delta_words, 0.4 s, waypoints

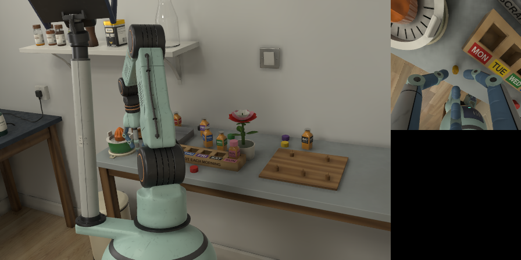R -279 634 1473, 0 100 0, 92 0 -40, 34, tips 0 -25 147, 21 13 146, -22 13 147. Base. Camera 702, -3 37 93, 100 7 0

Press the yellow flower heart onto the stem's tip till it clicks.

R left 1 down 44 near 1 open 1t500500500i500500500m500500500 B500500500
